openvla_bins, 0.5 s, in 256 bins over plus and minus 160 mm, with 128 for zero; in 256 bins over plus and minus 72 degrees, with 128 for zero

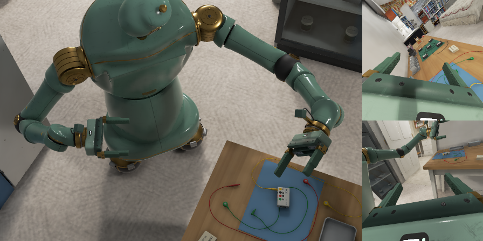R -176 51 1397, 100 -1 6, 5 83 -56, 110. L 295 135 1173, -57 74 -36, -41 13 90, 110. Camera 1250, -6 -56 -82

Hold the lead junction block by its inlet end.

128 128 128 128 128 128 255 89 197 172 212 110 115 255
